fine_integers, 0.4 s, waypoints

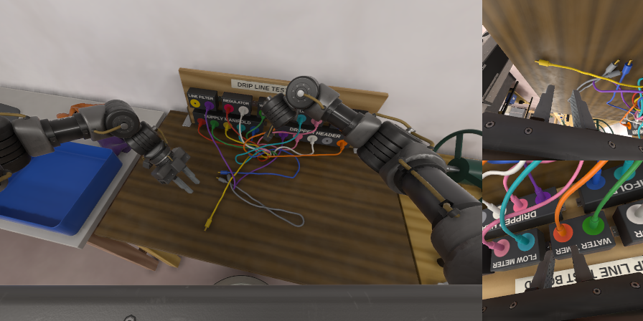R 706 -146 218, 74 -21 -64, 27 96 -1, 28. L 452 159 126, -28 -55 -79, 89 -46 0, 28. Base. Head 0 54. Camera 123 0 722, 58 0 -81, 0 -100 0
70595,-14559,21750,3117,22449,-1536,2783,45181,15908,12600,22929,14013,-7948,2782,0,0,0,-12,9476

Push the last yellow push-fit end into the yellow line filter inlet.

70588,-14560,21761,3115,22448,-1534,2783,43097,14056,11167,26772,8614,-8905,2782,-2,0,0,-15,9475
